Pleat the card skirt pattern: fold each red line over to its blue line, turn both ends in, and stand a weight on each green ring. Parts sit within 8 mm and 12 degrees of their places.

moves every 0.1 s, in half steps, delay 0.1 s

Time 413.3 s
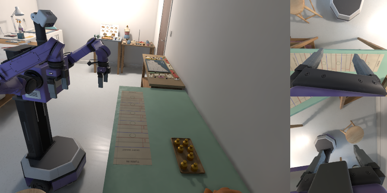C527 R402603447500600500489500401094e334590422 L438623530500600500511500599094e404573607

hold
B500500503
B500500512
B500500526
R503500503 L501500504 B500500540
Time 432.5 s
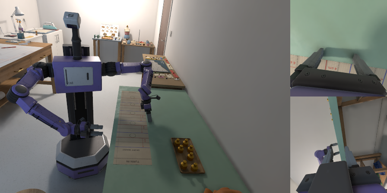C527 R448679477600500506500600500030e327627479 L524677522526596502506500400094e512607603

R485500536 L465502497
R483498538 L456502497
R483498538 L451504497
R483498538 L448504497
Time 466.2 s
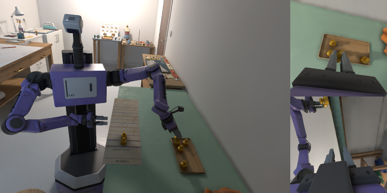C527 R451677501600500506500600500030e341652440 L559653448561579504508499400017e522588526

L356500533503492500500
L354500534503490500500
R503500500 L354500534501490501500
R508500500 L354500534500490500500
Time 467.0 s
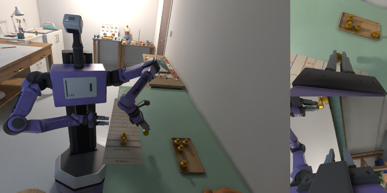C527 R454677502600500506500600499030e343653441 L515654458560579510517500401017e516580523

R532500503 L404560523
R524500502 L436568516
R514500501 L463564510
R508500500 L483550505
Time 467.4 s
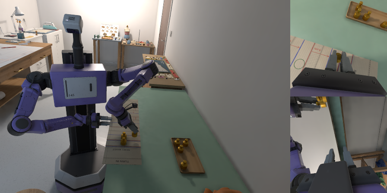C527 R459678502600500506500600500030e347654441 L500663461560579512520500402017e513582515

L493534501
hold
hold
hold
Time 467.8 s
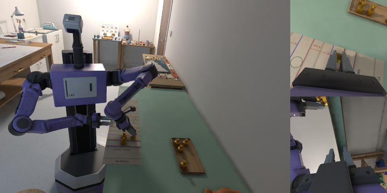C527 R460677502600500506500600499030e348654441 L499668461560579512520500402017e513585512

hold
L500506500501500501500
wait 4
R500500497
hold
hold
hold
R501500499503498500470
hold
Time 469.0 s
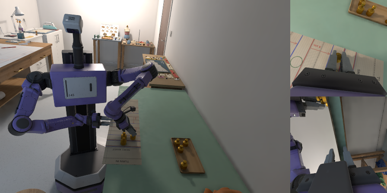C527 R460677502600500506500600499030e348654441 L499668461560579512520500402017e513585512

hold
R501500499500500500500
R501498499
R501494499
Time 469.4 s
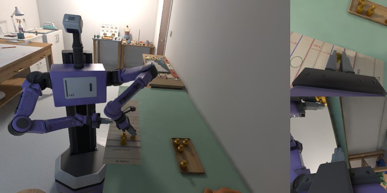C527 R460677502600500506500600500000e348654441 L499668461560579512520500402017e513585512

R500484497
R500472492
R501460483
R504454469e484470482
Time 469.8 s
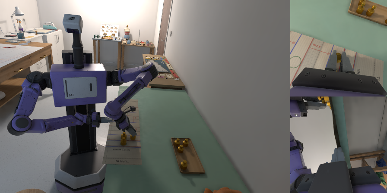C527 R460675502600500506500600500000e348653441 L499668461560579512520499402017e513585512

R504456455
R505464444
R507478437
R507494434
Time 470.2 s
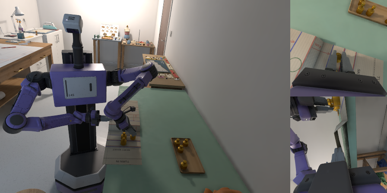C527 R460668496600500507500600500000e345647438 L499668461560579512520499402017e513585512

R508510435
R506528439
R506540448
R504548461
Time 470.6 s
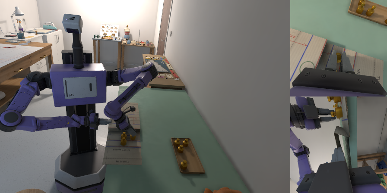C527 R460669486600500507501600499000e341643436 L499668461560579512520499402017e513585512

R504550475
R503540486 L501502501
R503528494 L500496503
L500490508
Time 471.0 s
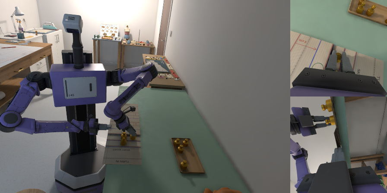C527 R461676482600500507500600500000e340644437 L499668461560579512520500402017e513585512

L498482518
R500504500 L490482536
L478488550
L461494555
